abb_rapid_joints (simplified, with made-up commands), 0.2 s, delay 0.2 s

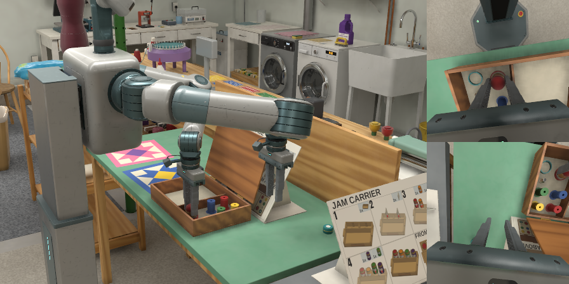R joints 90 55 -110 118 -101 72 -115, 510 -296 143, 0 0 -100, 0 100 0, 39. L joints 76 -1 -117 119 63 -75 127, 312 -71 42, 0 0 -100, 0 100 0, 40. Torso joints 808. Base. Camera -477 -1597 913, 47 81 -34, 87 -50 0
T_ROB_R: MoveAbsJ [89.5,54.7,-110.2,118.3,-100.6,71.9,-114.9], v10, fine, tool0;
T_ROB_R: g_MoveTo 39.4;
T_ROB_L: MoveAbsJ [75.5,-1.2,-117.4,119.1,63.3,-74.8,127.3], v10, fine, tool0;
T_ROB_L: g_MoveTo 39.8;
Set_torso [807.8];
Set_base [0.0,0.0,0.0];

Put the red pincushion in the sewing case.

T_ROB_L: MoveAbsJ [74.6,-1.1,-118.2,118.2,62.2,-74.4,127.0], v20, fine, tool0;
T_ROB_L: g_MoveTo 34.4;
Set_base [-0.1,0.1,0.0];
